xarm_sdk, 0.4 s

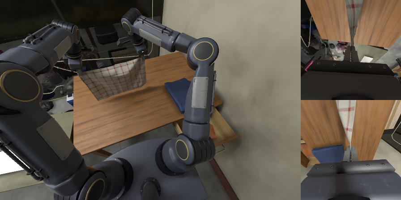R 597 -145 1079, 17 -19 -97, 98 9 15, 2. L 575 209 1082, 14 27 -95, -99 -1 -15, 2. Base. Head -17 57. Camera 40 -21 1505, 51 -16 -84, -30 -96 0
right.set_servo_cartesian([596.9, -144.7, 1079.1, 171.1, 11.5, 93.6])
right.set_gripper_position(15)
left.set_servo_cartesian([574.8, 208.6, 1081.8, -171.2, 15.5, -86.9])
left.set_gripper_position(14)
base.move(0.0, 0.0, 0.0)
head.move(-17.2, 57.3)

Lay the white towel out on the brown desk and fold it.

right.set_servo_cartesian([596.9, -145.3, 1079.2, 170.9, 12.1, 93.6])
right.set_gripper_position(4)
left.set_servo_cartesian([575.1, 208.9, 1079.0, -171.0, 14.8, -86.4])
left.set_gripper_position(0)
base.move(-0.1, 0.0, 0.0)
